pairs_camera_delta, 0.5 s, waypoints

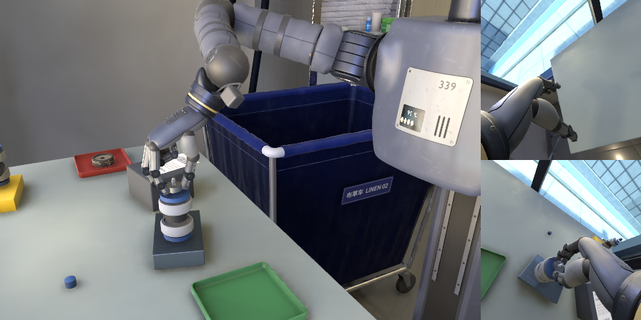R -116 42 730, 1 92 38, -96 12 -25, 19, tips 14 29 124, 24 63 126, 5 64 125, -10 43 56, -22 42 51. L 221 133 287, 1 92 39, 85 -21 48, 96, tips 15 12 123, 21 -106 124, 4 -106 125, -13 -107 122, -28 -104 102. Base. Camera 465, -1 -92 -39

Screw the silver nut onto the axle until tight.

R: position x=+0 y=+0 z=-1 rotation rx=+1.1 ry=+55.2 rz=+23.4 grip=-15 thumb thumb_x=+4 thumb_y=+18 thumb_z=-6 index index_x=-2 index_y=-9 index_z=-3 middle middle_x=+0 middle_y=-9 middle_z=-4 ring ring_x=+0 ring_y=+0 ring_z=+0 little little_x=+1 little_y=+0 little_z=+0 | L: position x=+0 y=+1 z=+0 rotation rx=+0.1 ry=+0.0 rz=+0.0 | base forward=+0 left=+0 turn_left=+0.0
